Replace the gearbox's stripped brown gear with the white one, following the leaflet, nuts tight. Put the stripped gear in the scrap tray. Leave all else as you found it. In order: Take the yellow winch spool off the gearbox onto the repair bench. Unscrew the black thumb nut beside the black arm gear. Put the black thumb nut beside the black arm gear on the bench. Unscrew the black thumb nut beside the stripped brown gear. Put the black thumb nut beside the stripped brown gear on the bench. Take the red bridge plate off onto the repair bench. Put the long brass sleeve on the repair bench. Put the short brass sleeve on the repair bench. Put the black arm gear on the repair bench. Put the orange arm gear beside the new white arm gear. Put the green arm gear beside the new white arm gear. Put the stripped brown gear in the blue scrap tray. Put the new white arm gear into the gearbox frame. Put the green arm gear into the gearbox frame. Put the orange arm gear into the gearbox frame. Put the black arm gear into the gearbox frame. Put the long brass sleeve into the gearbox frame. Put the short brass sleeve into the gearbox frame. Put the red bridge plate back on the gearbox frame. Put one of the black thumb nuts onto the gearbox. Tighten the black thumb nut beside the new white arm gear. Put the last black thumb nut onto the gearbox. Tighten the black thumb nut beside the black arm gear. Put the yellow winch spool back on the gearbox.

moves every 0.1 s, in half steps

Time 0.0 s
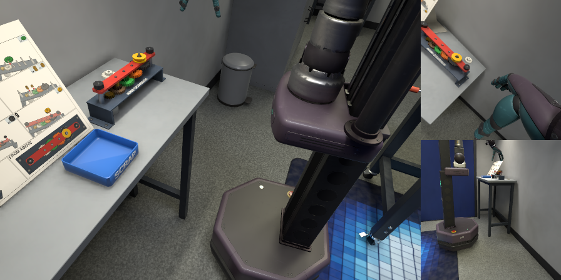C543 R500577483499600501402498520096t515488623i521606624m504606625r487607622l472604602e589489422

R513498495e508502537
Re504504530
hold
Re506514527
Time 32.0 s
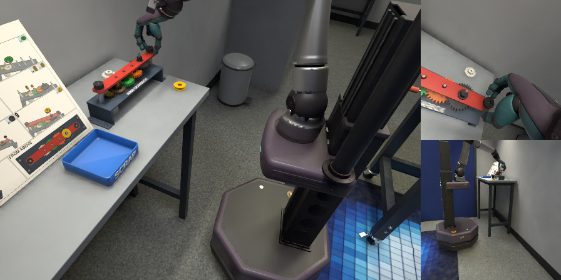C543 R462605466500600500414499551033t515523624i524571625m507571625r490540566l478539559e578535457

hold
Rt500504500i500495500m500495500
Rt500504500i500495500m500495500
Ri500495500m500495500
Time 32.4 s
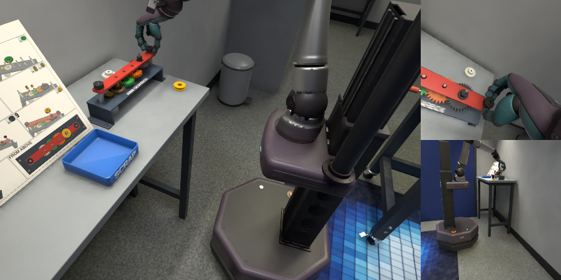C543 R462605466500600500414499551023t515527624i524565625m507565625r490540566l478539559e578535457

Rt500503500i500495500m500495500
Rt500499500i500499500m500495500
Rt500503499i499498499m500499499
Rt501509498i499495498m500497498r500500498l501500499
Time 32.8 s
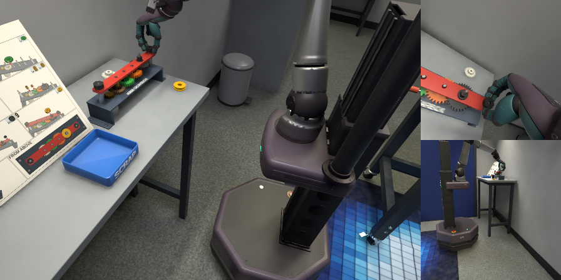C543 R462605466500600500414499551020t515527624i524563626m507562626r490540566l478539559e578535457

Rt501511497i499494498r500500497l501500497
R506498501498494500500m499496499
R504500499498456498500r500500497
R504496501500420500500m500495498r500500497l501501498e495578622
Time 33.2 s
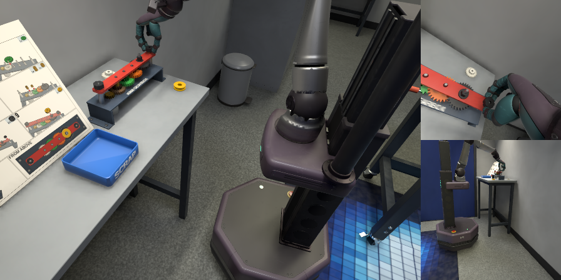C543 R462605466500600500411500545017t515530624i524563625m506562625r490540563l479539556e579536459

R505472503500424500500t501509498i499493498m500495498l501501498
R509446502498454502500r500500497l500500498
R515438493t501510498l500500498
R529448484r500501497l500500498
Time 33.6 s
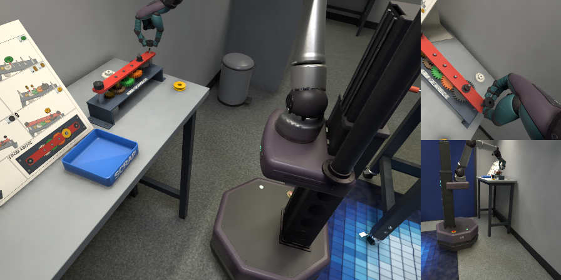C543 R462599466500600500401500514017t515529624i524562625m506561625r490540560l479540554e582544472

R555462468t501511497l500501498
R578474453m500495498r500501498l500501498e543484479
R597484439r500501498e560484475
R606494433t501513497i498493498m500494498l500501499e566488476
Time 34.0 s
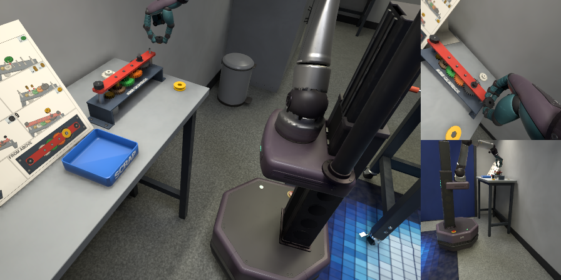C543 R473593459500600500401500514017t515530624i524562625m506561625r490541557l478541551e593540467

R606504433t501513496r500501499
R603514435r499502499
R592534442i499492498
R578556451e531514510
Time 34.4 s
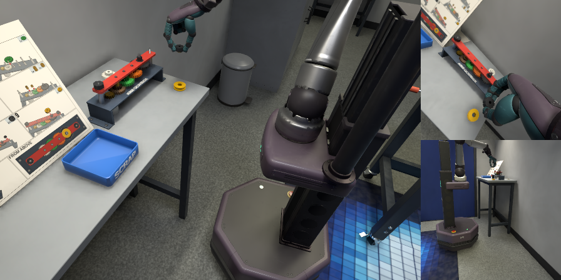C543 R489595449499600500401499514017t515530624i524563625m506561625r490543556l478542551e608540463

R562584463e508516521
R545604472e490516529
R531618481e470506525
R520622488e455492508
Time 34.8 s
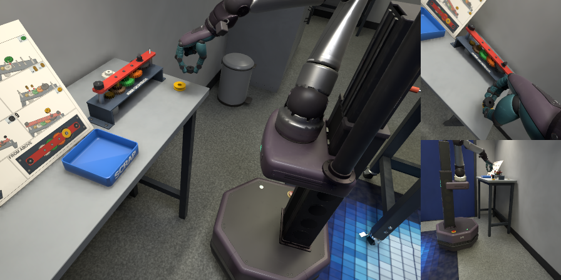C543 R497610444500600500401500514017t515530624i524562626m506561625r490543556l478542551e612544467

R513614493e445476491
R509598496e440470478
R507574496e442470477
R508554498
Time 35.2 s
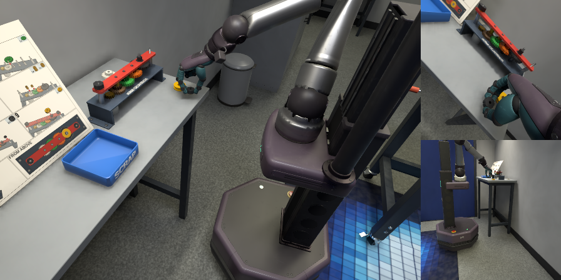C543 R498628443500600500401500514017t515530624i524562626m506561625r490543556l478542551e607541464

R506532499
hold
hold
R506500499
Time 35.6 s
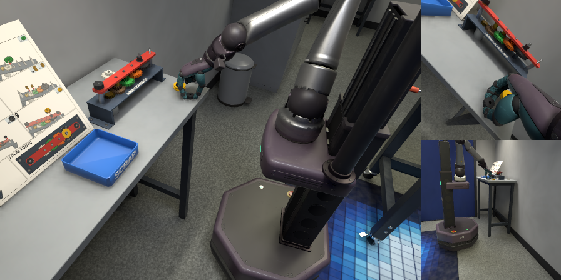C543 R498632443500600500401500514017t515530624i524562626m506561625r490543556l478542551e605539462

hold
hold
Re473504516
Re472516534
Re472528553
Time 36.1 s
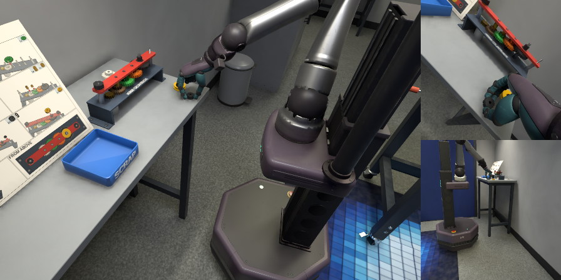C543 R498632443500600500401500514017t515530624i524562626m506561625r490543556l478542551e605540464

R504500499e470536563
Re469542568
Rt501507499i499496499m500497499e468540560
Rt500501500i500499500m500499500
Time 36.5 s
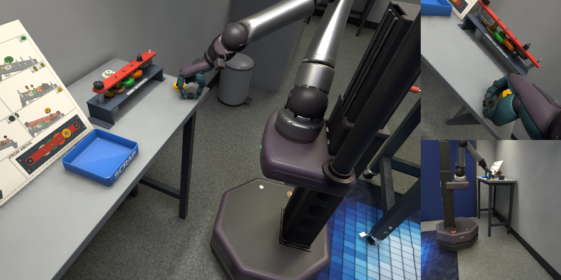C543 R498632443500600500401500514018t515529624i524562626m506561625r490543556l478542551e605547473

Rt500498500i500502500m500502500
Rt500497500i500504500m500504500
Rt500494500i500510500m500510500r500499502l500499501
Rt500493500i500510500m500509500r500498504l501498503
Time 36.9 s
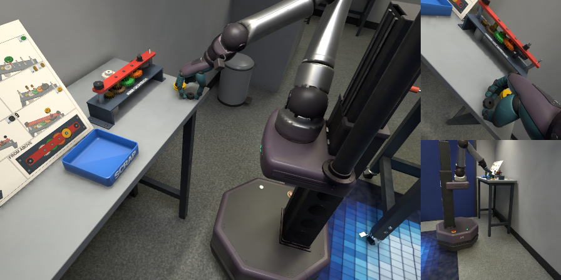C543 R498632443500600500401500514028t515525624i524568625m506568625r490542557l478541551e605548475

Rt501493500i500509500m500505500r501497505l501498506
Rt501497500r500499506l500500504
Rt500501500l500499502
Rt500503500r500500504l500500502
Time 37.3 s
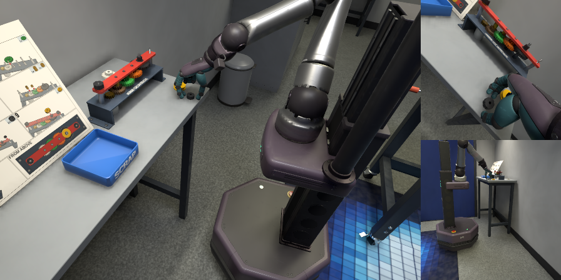C543 R498632443500600500401500514037t515521624i524574625m506571625r490541563l478540556e605548475

R504486499i499500500r500500502
R504454499t500504500i499499500m500498500r500500502l501500503e489518525
R502420498t500509498i500495499m500496498r500500499l501500500e494524530
R497392496t501513497i500492499m500494498r500500497l501500498e491520524
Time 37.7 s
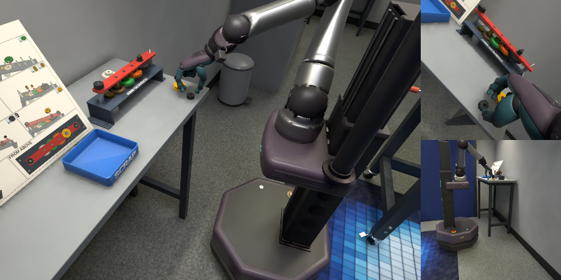C543 R498623443500600500401500514027t515528623i523571625m506568624r490540565l479540558e607551477

R490378490t500497500i501498500m500502500r500500501l500499501e478504511
R478374484l500500502e459488498
R471386478500504500500r500500502l500500502e445470483
R466414474500516500500r500500501l500500501e438450460
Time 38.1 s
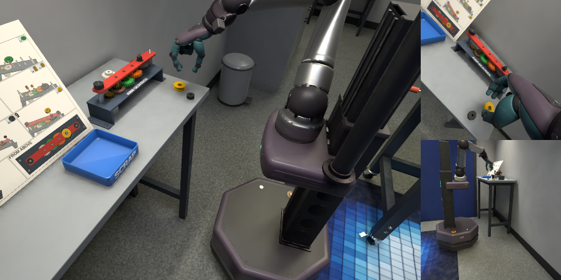C543 R493604441500600500401500515032t515523624i524571625m506571625r490540566l479539559e606551478

R464442473500530500500e436436438
R461464471500540500500
R455478471500544500500
R448490466500546500500
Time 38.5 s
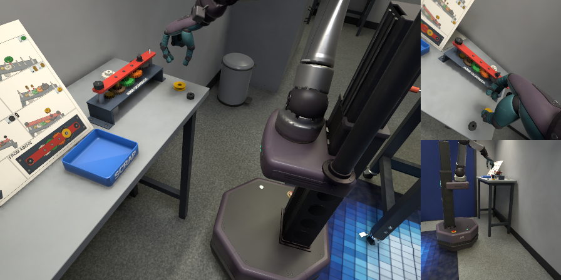C543 R486597436500600500407500536033t515523624i524571625m506571625r490540566l478539560e598541467

R445496462500544500500e410432382
R447496464500542502500e411446388
R452496467500538502500
R455492471500536502500e418472409
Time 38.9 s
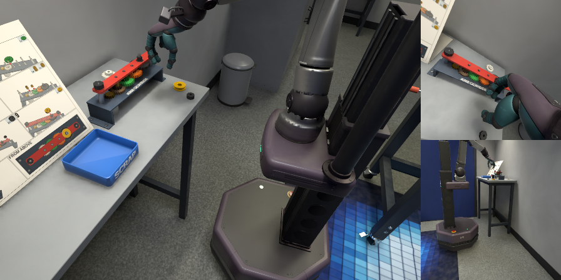C543 R476597430501600500418501557033t515523624i524571625m506571625r490540566l478539560e587531449

R453492471501534504500e408490440
R451494469501532504500e391510486
R444498469500536502500
R437504464500540500500
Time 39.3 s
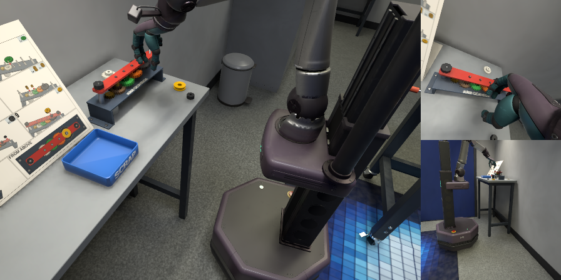C543 R466596425500600499431500573033t515523624i524571625m506571625r490540566l478539560e575529440

R430506459500544500500
R427506454502546500500
R429504454502546500500
R431504455502546500500
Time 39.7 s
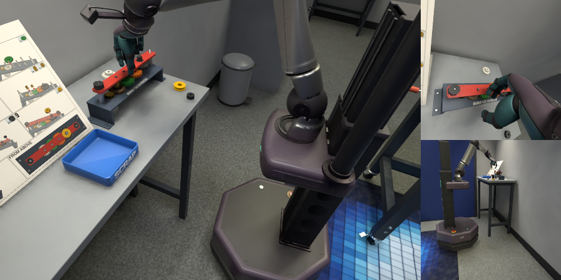C543 R454597418500600500453500588033t515523624i524571625m506571625r490540566l478539560e552536440

R440504459500546502500
R450504466500546502500e375576451
R455508469500542502500
R455512471500536500500
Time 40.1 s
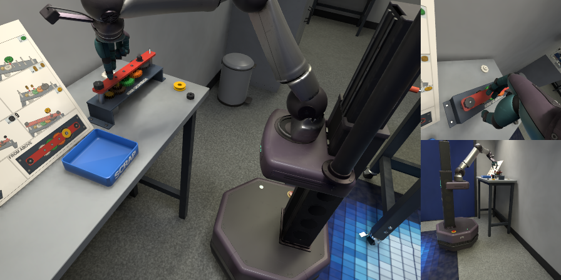C543 R444597412500600500477500597033t515523624i524571625m506571625r490540566l478539560e535546432

R458522474500526500500
R464534477
R477542486
R491542494
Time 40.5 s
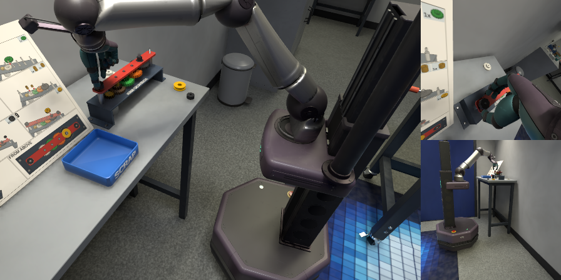C543 R438603408500600500486500599033t515523624i524571625m506571625r490540566l478539560e525553426

R500534498
hold
hold
hold
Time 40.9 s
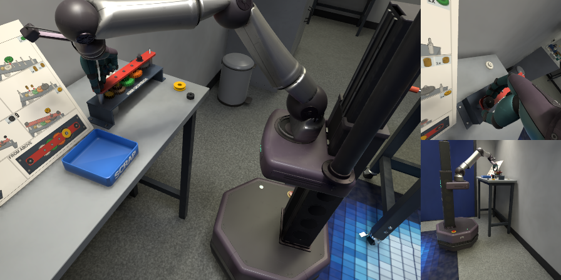C543 R438606408500600500485500599033t515523624i524571625m506571625r490540566l478539560e524554426

hold
Rt500504500i500496500m500496500
hold
Rt500504500i500495500m500496500
Rt500503500i500495500m500496500
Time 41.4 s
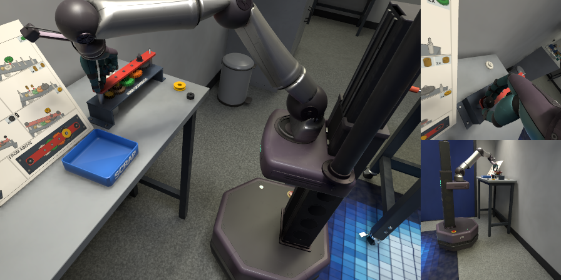C543 R438606408500600500485500599025t515527624i524566625m506567625r490540566l478539560e524554426

Rt500503500i500495500m500496500
Rt500503500i500495500m500496500
Rt500503500i499500500m500501500
Rt500503500
Rt500505499i499496499m500497499r500500499
Rt501511497i499491498m500492498r500500497l501500498
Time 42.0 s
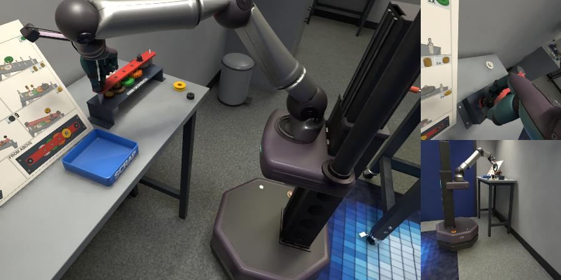C543 R438606408500600500485500599020t515530624i524564626m506566625r490540566l478539560e524554426

Rt501512496i499490497m500491497
Rt501513496i499490497r500500497l501501497
R504500501500488500500t501514496m499492497r500500497l501500497
R502500502500448500500r500500497e512492536
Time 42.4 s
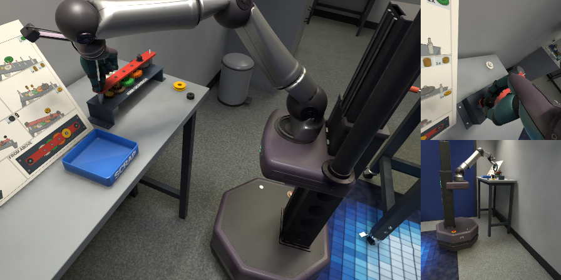C543 R438606408500600501484499599017t515531624i524561625m506563625r490540562l479540556e524554426

R502500502498408500500r500500497l500500498
R505500503498380500500t501515495r500500497l500500498e556468590
R504500501500368500500t501516495l500500498
R504502501500366502500t501519494i498491497m500492497r500501497l500501498e551496606
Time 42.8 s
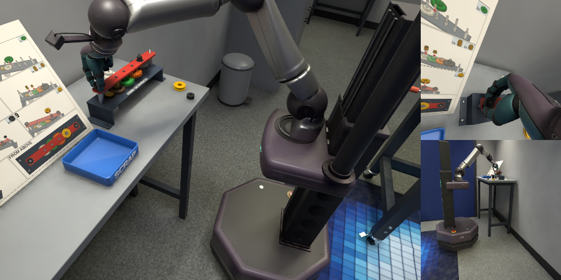C543 R437606408501600500432501573016t516530624i524561625m506563625r490540559l479539554e535546439

R504500501500378502500t501520493i498490497m500491497l500501498
R505500503498416502500
R505500503498456502500r499501499l500501499
Rl500501499
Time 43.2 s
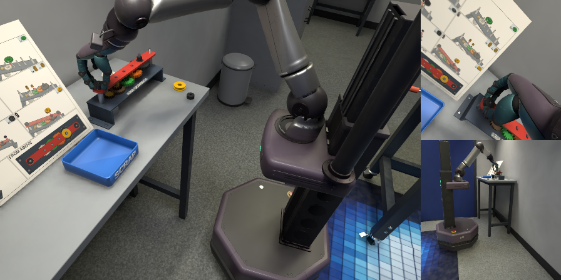C543 R438606408500600500404500527016t516531624i524561625m506563625r490541557l478541552e543546451

hold
Rm500491496r500502499l500501499
Rt501518494i498491497m500492497r500501499
Rt500508498i499496499m500496499
Rt500499500i500501500m500501500r500499501l500499501
Rt500497500i500503500m500503500r500499501
